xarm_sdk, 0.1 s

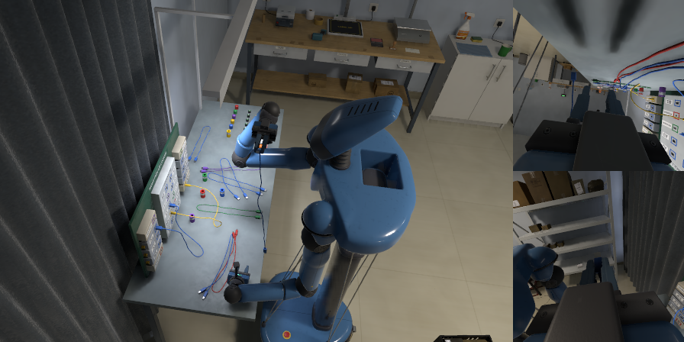R 330 -16 734, 8 99 -8, 100 -8 1, 15. L 360 110 76, -6 -86 -50, 100 -8 2, 32. Base. Camera 240 1045 1686, 6 -70 -71, -99 -14 5
right.set_servo_cartesian([329.9, -15.9, 733.9, 173.2, -85.2, 92.3])
right.set_gripper_position(133)
left.set_servo_cartesian([360.1, 109.8, 76.2, 178.0, 59.7, 83.8])
left.set_gripper_position(292)
base.move(0.0, 0.0, 0.0)

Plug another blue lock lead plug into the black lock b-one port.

right.set_servo_cartesian([334.3, -16.5, 734.0, 179.1, -85.2, 85.9])
right.set_gripper_position(0)
left.set_servo_cartesian([353.3, 116.2, 89.9, 175.9, 57.7, 83.0])
base.move(0.2, 0.0, 0.0)
